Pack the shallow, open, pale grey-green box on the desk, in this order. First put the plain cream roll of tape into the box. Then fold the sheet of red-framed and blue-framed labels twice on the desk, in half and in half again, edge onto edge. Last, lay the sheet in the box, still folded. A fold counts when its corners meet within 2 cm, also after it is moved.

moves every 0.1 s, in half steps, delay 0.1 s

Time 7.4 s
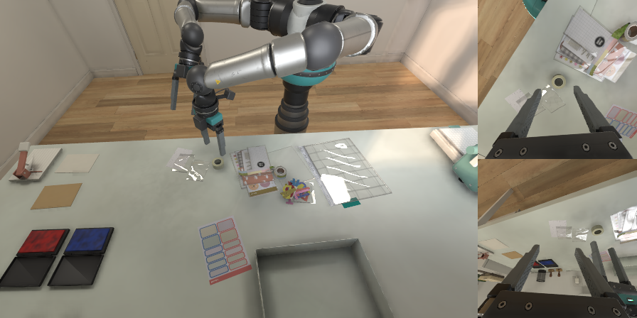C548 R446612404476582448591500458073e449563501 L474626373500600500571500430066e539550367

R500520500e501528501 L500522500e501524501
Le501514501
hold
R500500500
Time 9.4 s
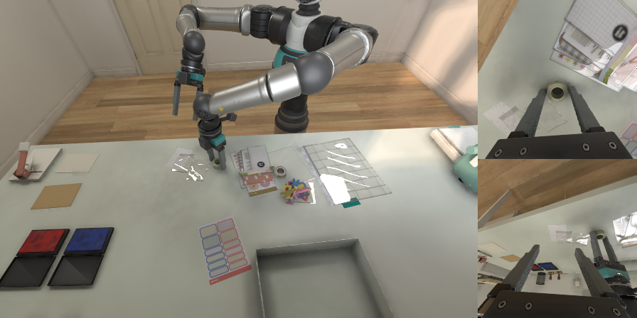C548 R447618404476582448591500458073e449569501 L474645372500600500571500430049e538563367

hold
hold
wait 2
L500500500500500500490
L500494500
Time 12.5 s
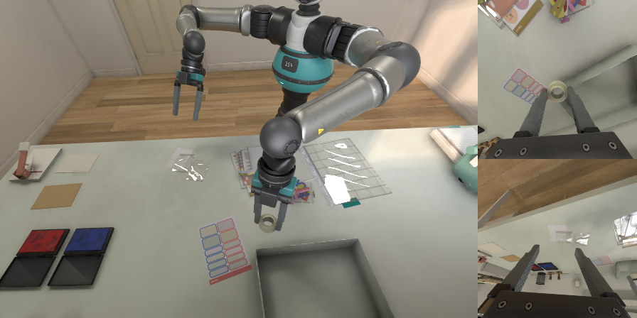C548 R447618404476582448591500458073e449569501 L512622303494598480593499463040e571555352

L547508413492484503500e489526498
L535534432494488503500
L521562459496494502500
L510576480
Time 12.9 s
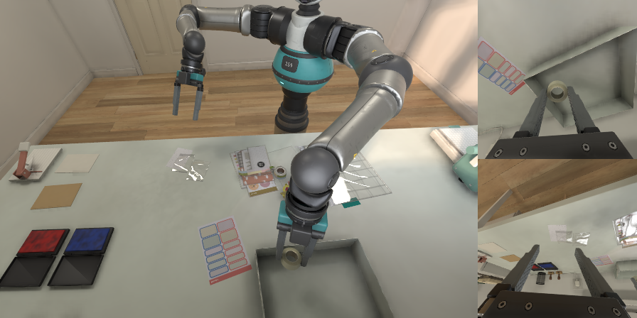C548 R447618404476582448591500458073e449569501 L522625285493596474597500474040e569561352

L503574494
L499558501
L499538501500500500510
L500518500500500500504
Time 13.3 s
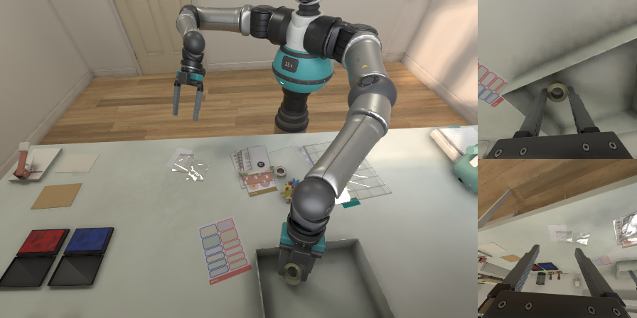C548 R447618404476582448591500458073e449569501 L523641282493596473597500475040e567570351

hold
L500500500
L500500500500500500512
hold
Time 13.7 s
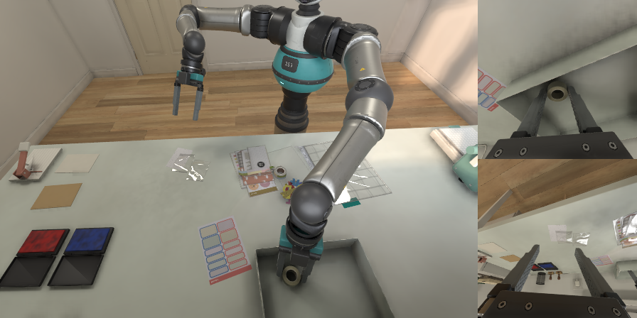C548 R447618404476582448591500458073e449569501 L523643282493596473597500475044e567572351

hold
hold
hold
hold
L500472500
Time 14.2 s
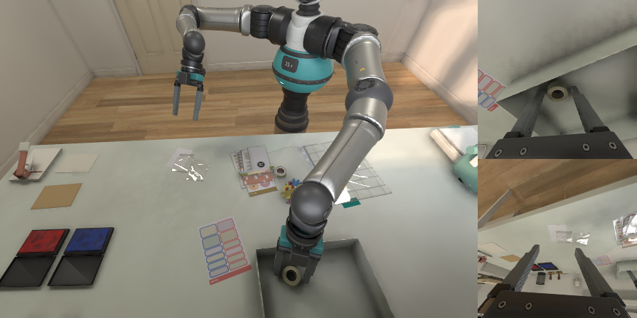C548 R447618404476582448591500458073e449569501 L523643282493596473597500475056e567572351

L500444500
L497422500
L492416503499504501505e507452501
L475434513497516503500e510460501
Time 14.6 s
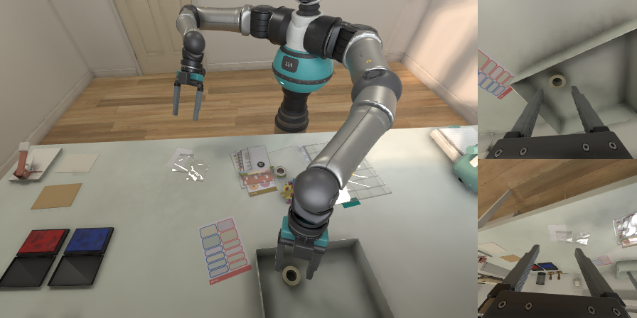C548 R447618404476582448591500458073e449569501 L522630282493596473597500474056e568566351

L461462522497528503508e506472503
L452486524496534504500e506488500
L447498525496534504504e501498501
L450504525496532504500
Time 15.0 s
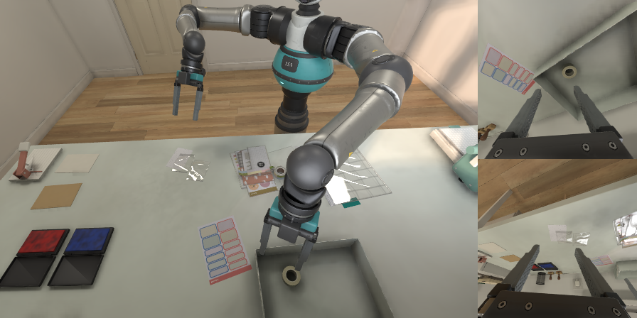C548 R447618404476582448591500458073e449569501 L515623286486595472590501457066e570560352

L449504527496534504503
L452508526496534504500
L452510524496534504500
L450514525496534504500
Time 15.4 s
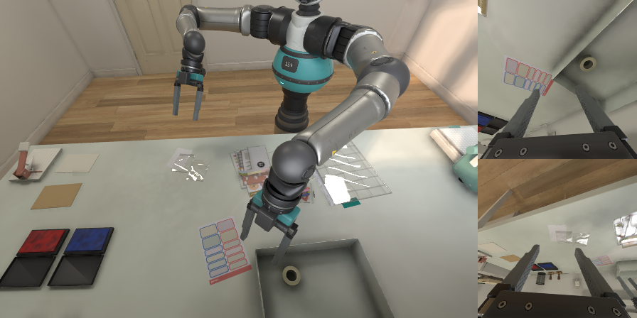C548 R447618404476582448591500458073e449569501 L503624293475593474575502434073e569561352

L450518525496532504503
L449524527496532504500
L450526525496534504500
L452528526496534504500
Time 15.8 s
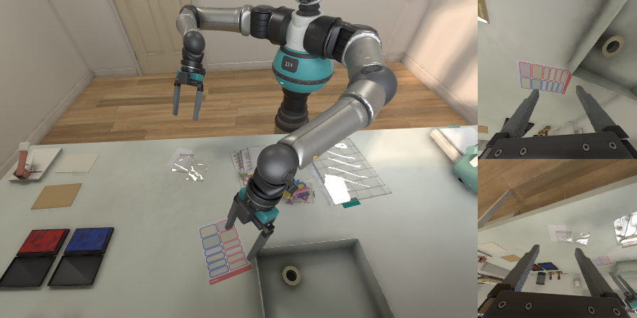C548 R447618404476582448591500458073e449569501 L492628298466592479556501417076e565565352

L453528525496532504500
L460524520496526504500e472518507
L468518514497520503500e476514508
L482510508499512501500e487510505
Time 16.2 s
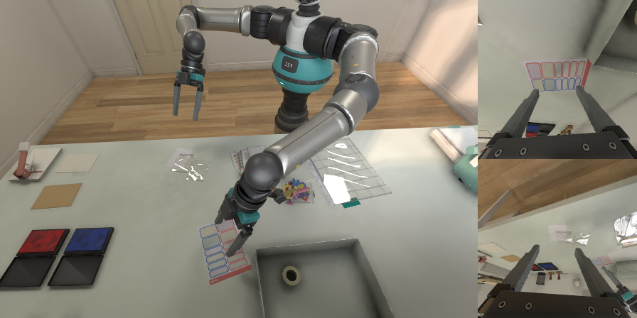C548 R447618404476582448591500458073e449569501 L483634303460590484538500407076e560570354

L494504503e500504503
Le503498500
hold
hold
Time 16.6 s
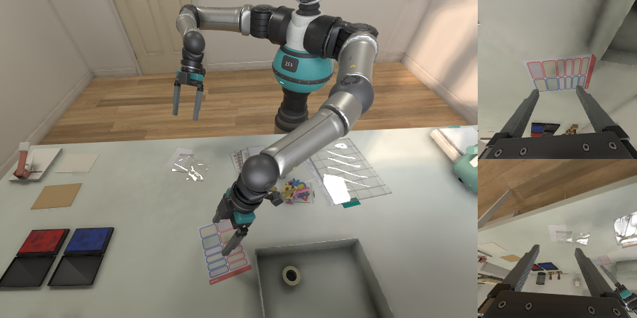C548 R447618404476582448591500458073e449569501 L481635304459590486532500405076e558571354

L501520499
L501540499
L500540500
L500532500
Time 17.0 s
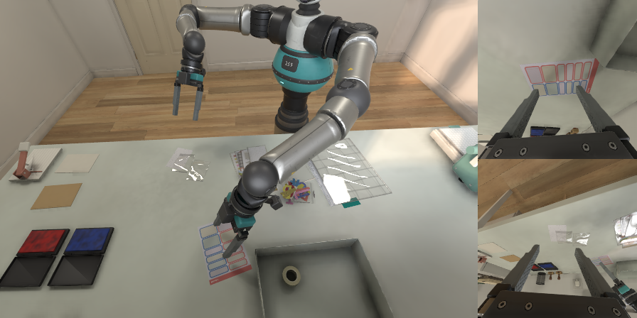C548 R447618404476582448591500458073e449568501 L481639304459590486533500405076e557573355

L501524499
L500520500
L500510500
hold
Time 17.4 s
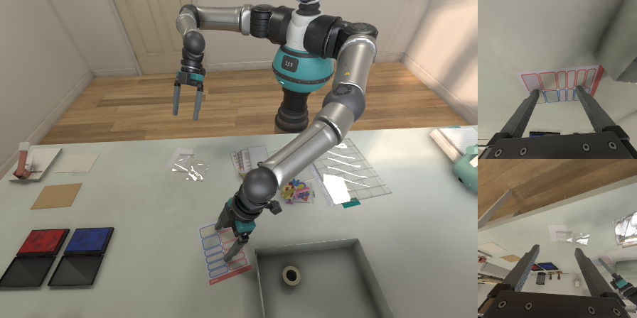C548 R447618404476582448591500458073e449568501 L481645303458590485533500406076e556577355

hold
L494506524
L491508549
L496510561505500488500
L506510562509500476500e478476507
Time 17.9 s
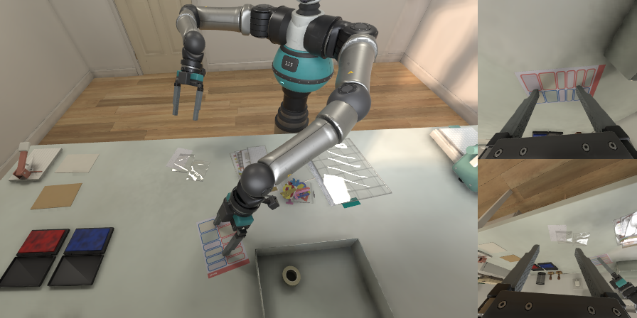C548 R447618404476582448591500458073e449568501 L480645308458590485533500406076e559575354

L509512562511502470500e464480513
L510512560511502470500
L510510560511500470500
L510510558510500468500
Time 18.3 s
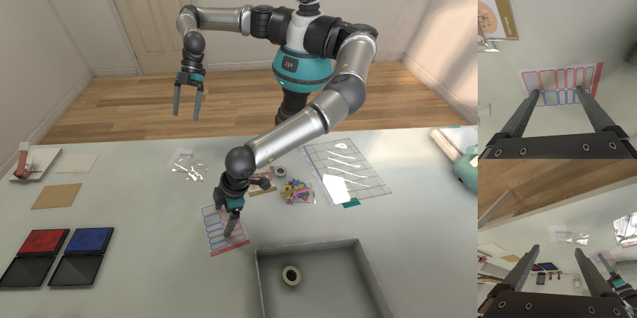C548 R447618404476582448591500458073e449569501 L481645321475596491532500405076e553571356

L508510551510500468500
L506510541510500471500
L505510524506500481500
hold
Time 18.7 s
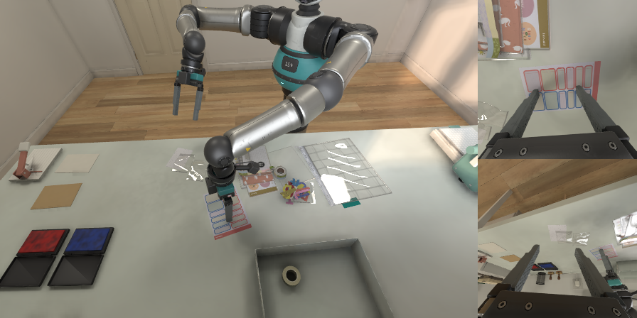C548 R447618404476582448591500458073e449569501 L482646330494600498532500405076e543572362

L503508503
hold
R503500497499498499500
R516502482494492500500 L501512501
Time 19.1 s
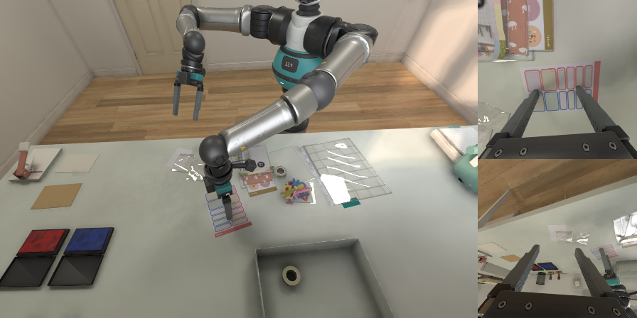C548 R447618404476582448591500458073e449569501 L482646332499600500532500405076e541572364

R534506463492486500500 L501516501501500499495
R551510447487480502500
R561510436485476502500 L502516504500500500494
R566510430485474502500e493510454
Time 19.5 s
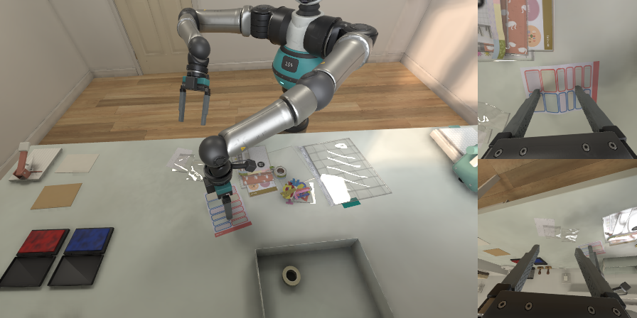C548 R455619395482577439595498470073e448571497 L482646332499600500533500405068e540573364

R567508429483474504500 L503516500501500499496
R566508430483474504500
R566508433483474501500 L503516503501500499495
R566508433483474501500
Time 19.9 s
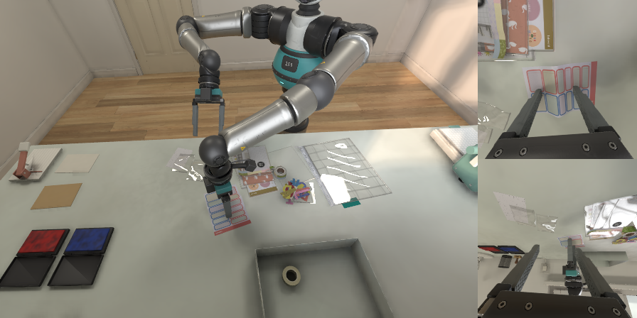C548 R470621379494569428599498490073e447574486 L482646332499600500533500405060e540572364

R565510435482474502500 L503514503501500499496
R555508445485478502500
R543506458490484502500 L501510501500502500495
R523502475494492500500 L501508501
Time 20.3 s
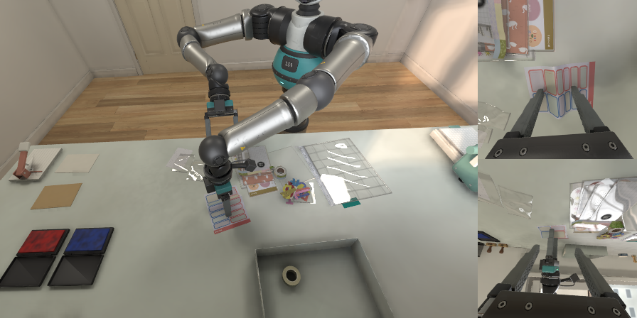C548 R482623368505561421600499506073e448580475 L482646332499600500533500406056e541572364

L503504500501500499495
L503502500
L501498501500500500495
L501496501
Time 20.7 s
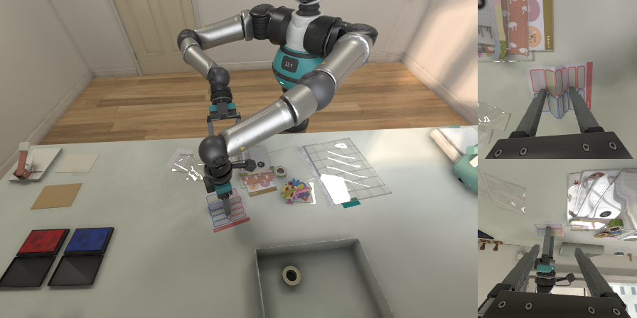C548 R485623364508559420600499510073e449581472 L482646332500600500532500405043e541572364

L501494499500500500493
L500492500
L500490500500500500493
L500488500
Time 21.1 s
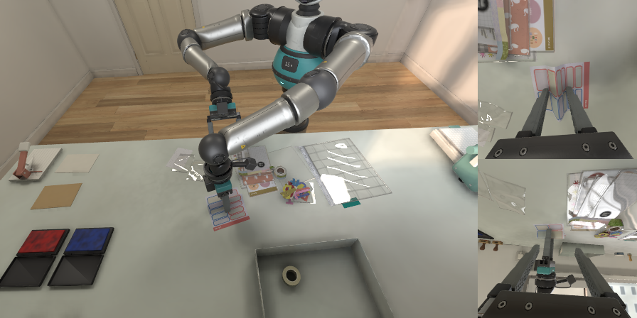C548 R485623364508559420600499510073e449581472 L482644332499600500532500405031e541571363

L501488499500500500490
L500486500500500500490
L500486500500500500490
L500484500
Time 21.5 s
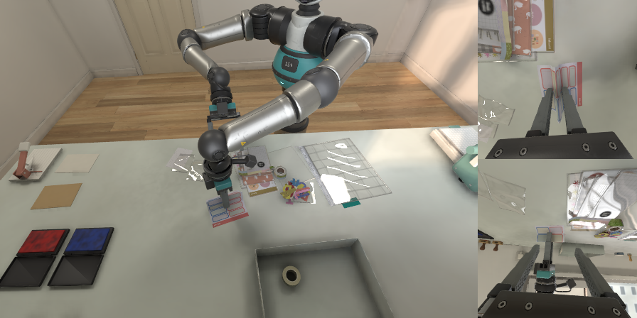C548 R485623364508559420600499510073e449581472 L482642332499600500532500405019e542570363

L500486500500500500493
L500486500500500500495
R501502496 L500486500
R503508481 L500488500
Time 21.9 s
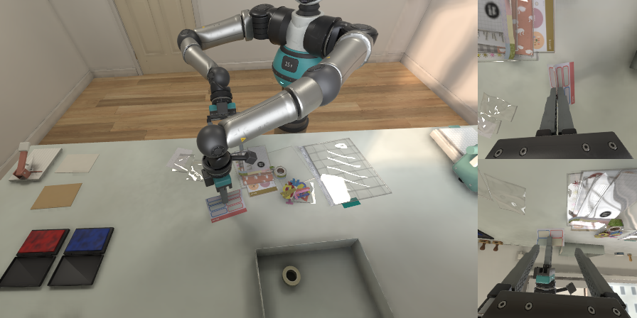C548 R485623364508559420600499509073e449581472 L482638332499600500532500405002e542568363

R504516463 L500488500
R503520455 L503480497500504500500
R503520455 L510472495500508500500
R505520456 L517480494500516500500e514480491
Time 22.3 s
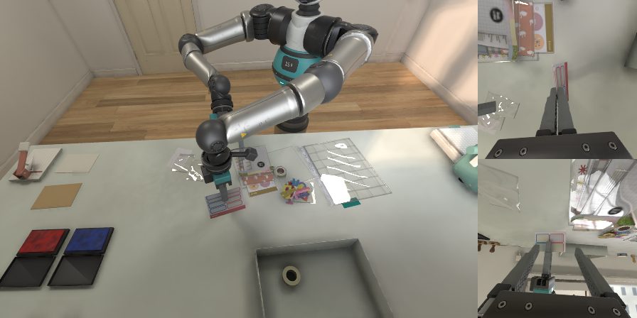C548 R485627356508559420600499510073e451583466 L483634332499600500530500405002e543566362

R506520454e515504460 L519490491500522500500
R505520456 L521498489501526499500
R504516457499500501500 L521502489500524500500
R502514474 L513504495500514500500
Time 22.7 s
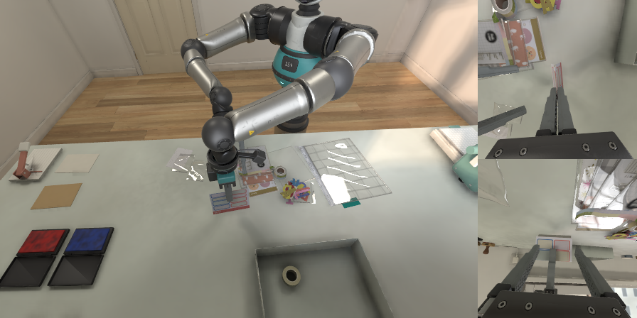C548 R487631347508559420600500510073e454584457 L487632330500600500514500401002e547563360

hold
hold
hold
R500500479
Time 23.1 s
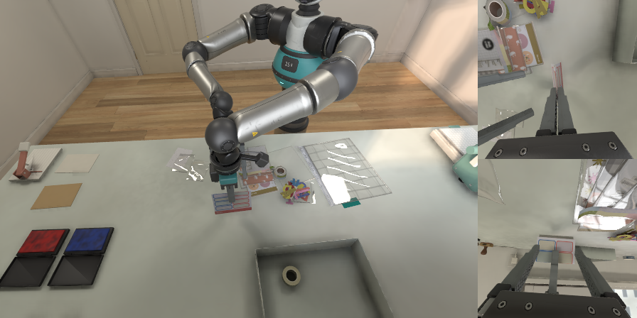C548 R487632344508559419600500510073e456585454 L488632329499600500510500400002e548563359

R501502457
R502504450
R503504455
R502502462
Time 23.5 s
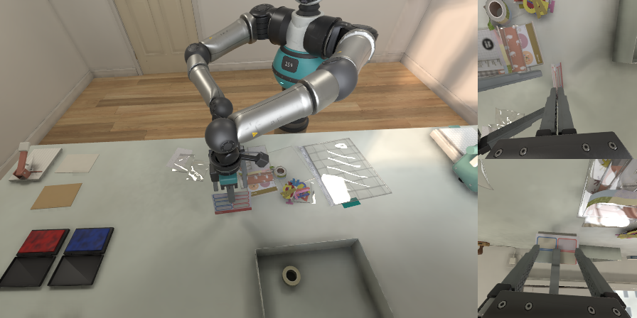C548 R487633336508559419600500510073e459585448 L488632330500600500510500400002e548563359

R503500467500500500497
R503500470500500500497
R503498470
R501500469
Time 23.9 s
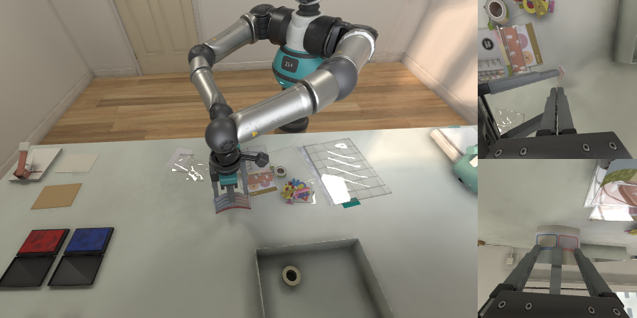C548 R488633329508559420599500510070e464584441 L488632329500600500510500401002e548563359

R501500469
R504500469
R504498471
R502500483
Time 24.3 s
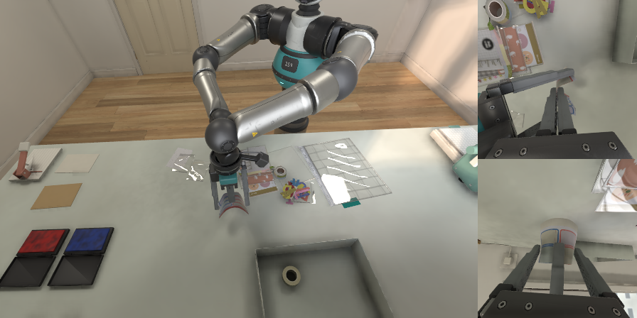C548 R488633322508559420599500510070e468583435 L488632329500600500510500400002e548563359

hold
L500502503
R501498499500500500490
hold
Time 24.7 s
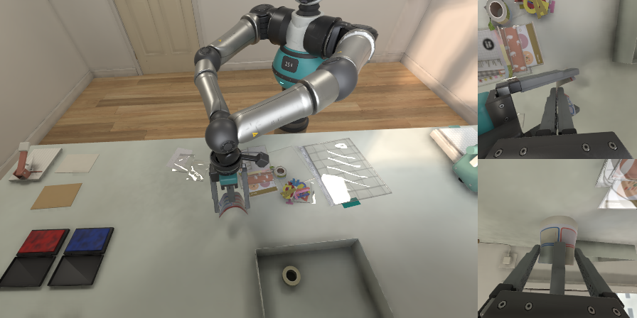C548 R488633321508558419599500510070e470583433 L488632330499600500510500401002e548563359

hold
R500500500
R500500500503500500490
R500500500503500500490
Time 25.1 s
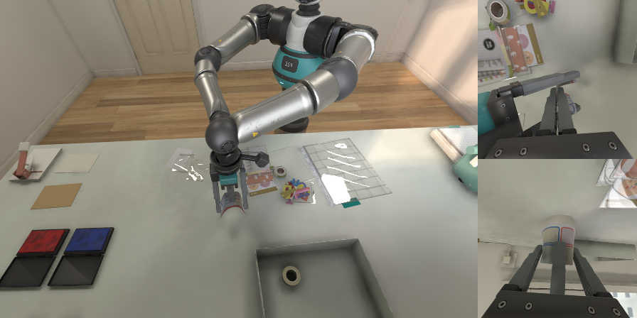C548 R488633320508558419599500510056e470583433 L488632330499600500510501401002e548563359

hold
hold
R500500503503500500490
R500500503503500500490
hold
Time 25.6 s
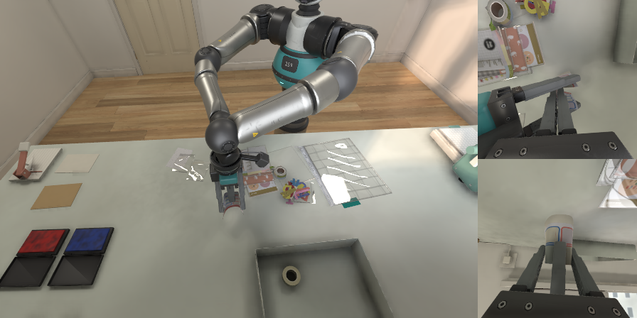C548 R488633320508558419599500510042e470583433 L488632330499600501510501401002e548563359

R500500500
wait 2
L501502499497500500507
hold
R500500503503500500503
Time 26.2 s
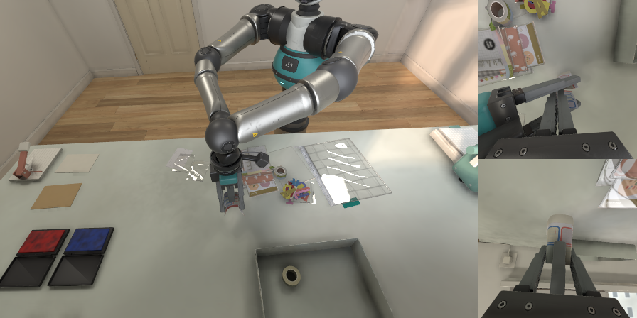C548 R488633320508558419599500510041e470583433 L488632330499600501510501401006e549563359

L499502499
L499500499
R500498500500500500497 L499490499
L500478500
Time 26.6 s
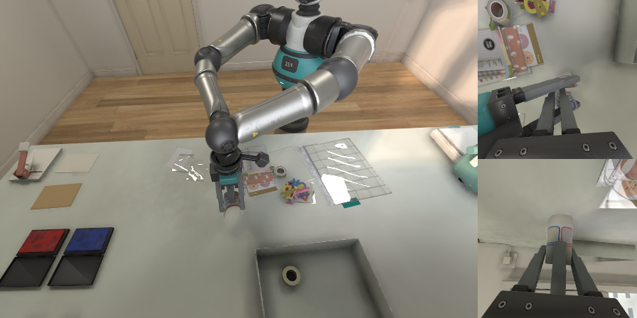C548 R488633321508558419599500510044e470583433 L488632330499600500510500401008e549563359

R501502501503500500500 L500464497
L500456497
L500454494
R500502500500500500490 L505460488500500500514
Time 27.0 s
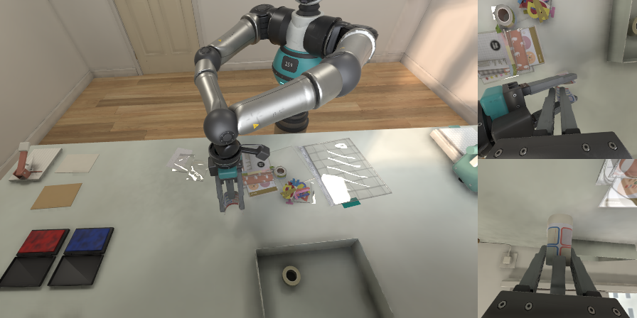C548 R488633320508559419600500510042e470583433 L488625329499600500510500401008e549560359

R500500500500500500490 L532472464
R500500500500500500490 L564484439501500499523
R500500500500500500490 L578488425e539496484
R500500500500500500490 L572490430
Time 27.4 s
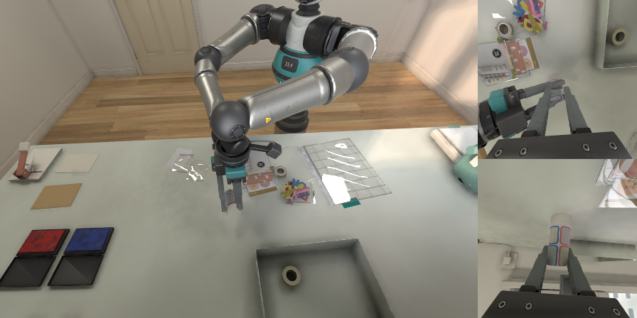C548 R488633321508559419600500510030e470583433 L495619322500600500510500401031e553558358

R500500500500500500493 L545492457
hold
hold
R499500501500500500492
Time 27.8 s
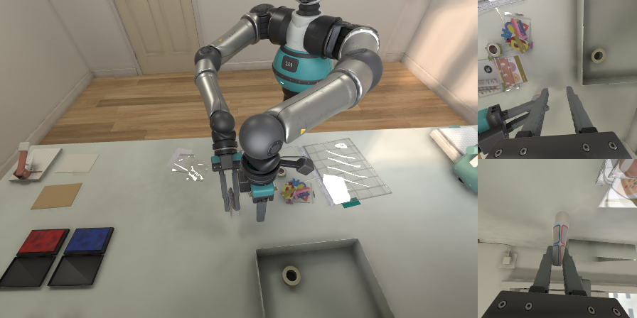C548 R488633320508559419599500510017e470583433 L506617312500600501510501400036e557558356

L500500500
R500500500500500500497
hold
hold
